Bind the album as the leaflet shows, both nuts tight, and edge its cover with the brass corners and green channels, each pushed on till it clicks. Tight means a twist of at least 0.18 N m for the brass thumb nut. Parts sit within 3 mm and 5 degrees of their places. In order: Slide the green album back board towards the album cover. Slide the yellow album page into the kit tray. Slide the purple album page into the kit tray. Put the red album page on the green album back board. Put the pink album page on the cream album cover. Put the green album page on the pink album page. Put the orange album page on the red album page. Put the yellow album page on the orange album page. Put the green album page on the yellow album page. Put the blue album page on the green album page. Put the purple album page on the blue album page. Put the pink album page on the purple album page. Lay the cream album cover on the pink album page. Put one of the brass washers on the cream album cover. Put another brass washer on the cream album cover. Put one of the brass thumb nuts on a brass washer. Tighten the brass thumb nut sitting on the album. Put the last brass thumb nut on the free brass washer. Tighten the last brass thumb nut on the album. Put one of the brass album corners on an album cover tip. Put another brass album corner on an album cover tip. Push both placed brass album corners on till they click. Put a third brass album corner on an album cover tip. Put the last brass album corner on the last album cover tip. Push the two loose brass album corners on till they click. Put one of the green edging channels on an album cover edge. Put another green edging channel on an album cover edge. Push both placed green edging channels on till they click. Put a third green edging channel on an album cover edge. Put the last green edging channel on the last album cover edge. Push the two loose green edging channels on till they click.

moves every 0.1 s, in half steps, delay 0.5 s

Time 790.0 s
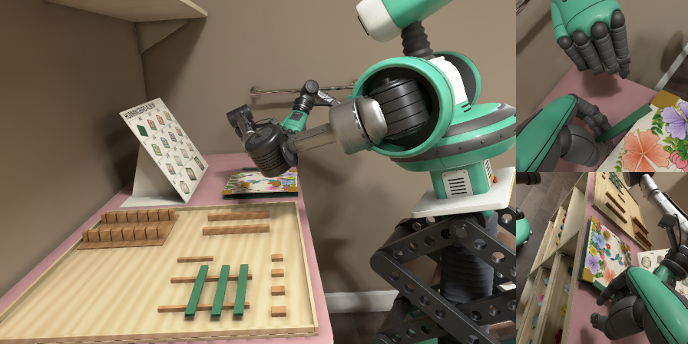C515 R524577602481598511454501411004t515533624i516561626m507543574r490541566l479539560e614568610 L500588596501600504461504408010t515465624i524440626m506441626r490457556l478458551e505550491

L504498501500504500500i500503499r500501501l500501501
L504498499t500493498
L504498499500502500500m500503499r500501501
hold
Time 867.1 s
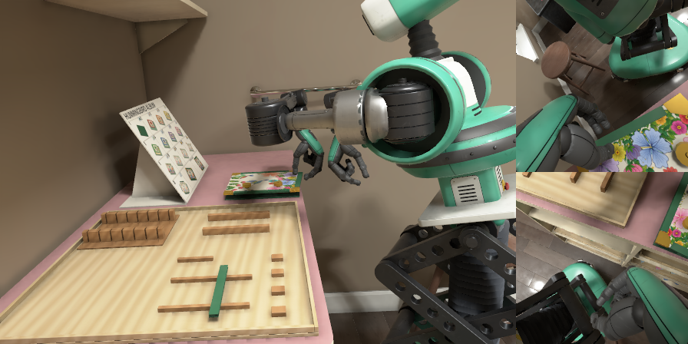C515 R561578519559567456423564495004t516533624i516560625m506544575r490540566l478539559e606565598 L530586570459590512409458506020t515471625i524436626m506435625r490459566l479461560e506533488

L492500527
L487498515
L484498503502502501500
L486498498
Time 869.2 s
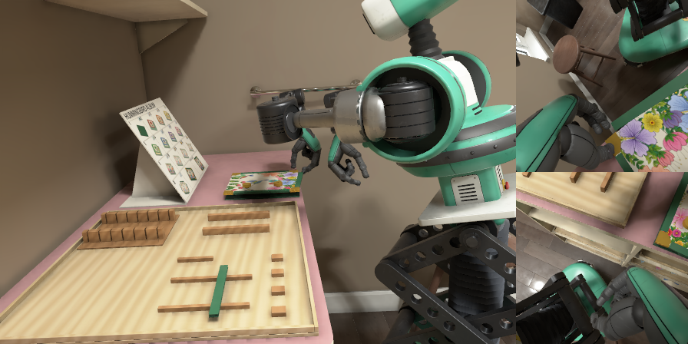C515 R561578519559567456423564495004t516533624i516560625m506544575r490540566l478539559e606565598 L530586583460588525410458506020t515471625i524436626m506435625r490459566l479461560e511534494

L488500492
L490500497
L490500499
L490498497
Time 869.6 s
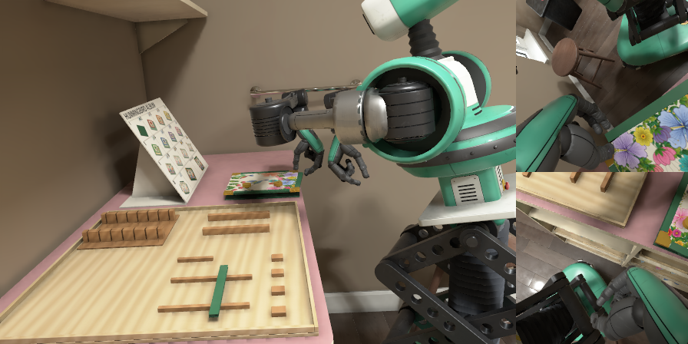C515 R561578519559567456423564495004t516533624i516560625m506544575r490540566l478539559e606565598 L530586577460588526410457506020t515471625i524436626m506435625r490459566l479461560e507534490

hold
hold
hold
L507468492491496501500
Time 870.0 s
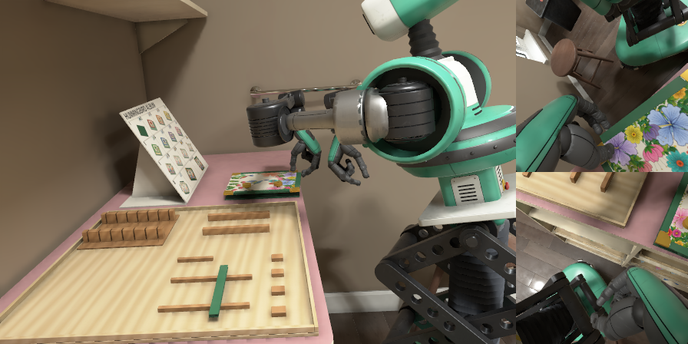C515 R561578519559567456423564495004t516533624i516560625m506544575r490540566l478539559e606565598 L528586576460588526410458506020t515471625i524436626m506435625r490459566l479461560e505534487

L509440484483492501500
L509452486487494500500
hold
L501498498
hold
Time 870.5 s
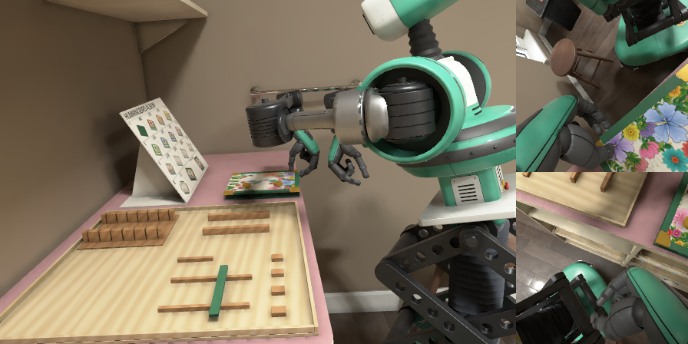C515 R561578519559567456423564495004t516533624i516560625m506544575r490540566l478539559e606565598 L527586575461588526410458506020t515471625i524436626m506435625r490459566l479461560e505534487

hold
B493503500
B481508500
B467514501
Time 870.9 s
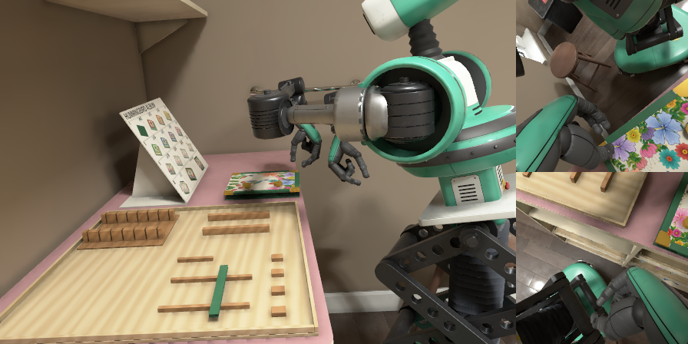C515 R561578519559567456423564495004t516533624i516560625m506544575r490540566l478539559e606565598 L528577572459590517410458506020t515471625i524436626m506435625r490459566l479461560e506529489

B457518502
B449521502
B446523502
B446523502
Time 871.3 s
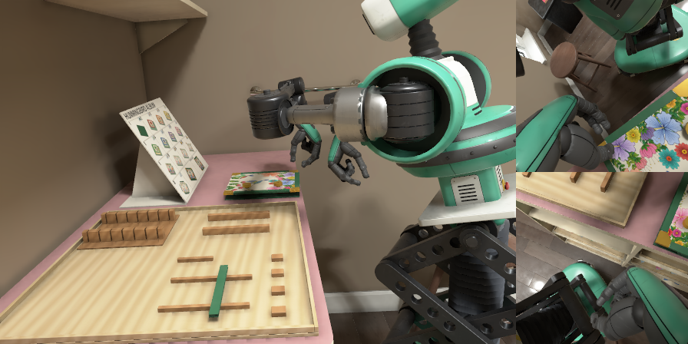C515 R561578519559567455423564494004t516533624i516560625m506544575r490540566l478539559e607565597 L528578572459590517409458506020t515471625i524436626m506435625r490459566l479461560e506529488

B451521502
B459518502
B470513501
B482507500
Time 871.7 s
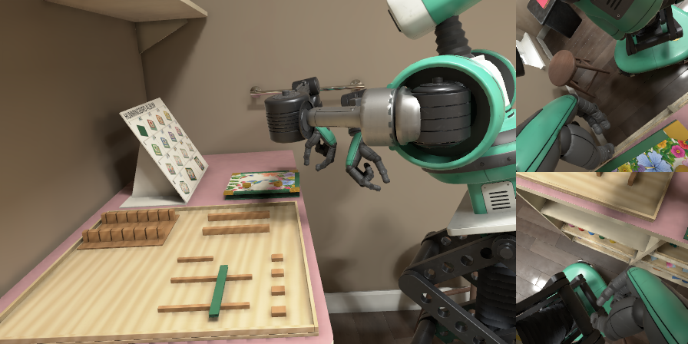C515 R574578500559567456423564494004t516533624i516560625m506544575r490540566l478539559e620565577 L541577553459590517410458506020t515471625i524436626m506435625r490459566l479461560e520529466

hold
hold
L497502503
hold
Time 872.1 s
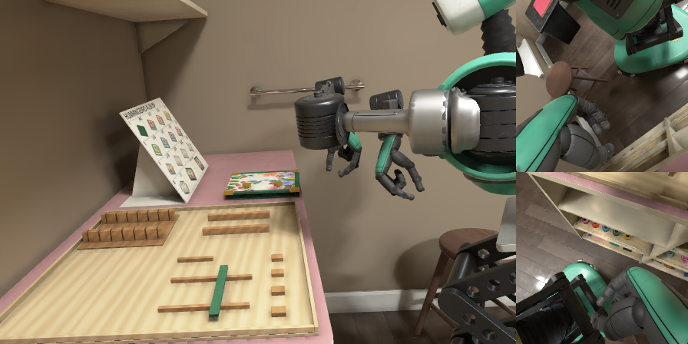C515 R585577483559568456423564494004t516533624i516560625m506544575r490540566l478539559e629565563 L551577536459590517410458505020t515471625i524436626m506435625r490459566l479461560e529529452

hold
hold
hold
hold
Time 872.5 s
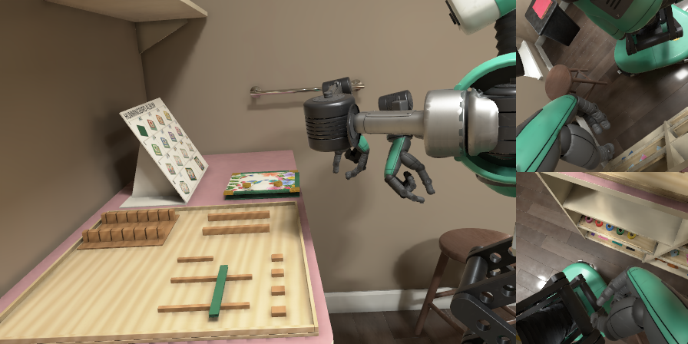C515 R587578480559567456423564494004t516533624i516560625m506544575r490540566l478539559e631565559 L554577533459590517410458505020t515471625i524436626m506435625r490459566l479461560e532529449

hold
hold
L490494484504488493500t500501500i500499500m500499500
L479490468511474485500
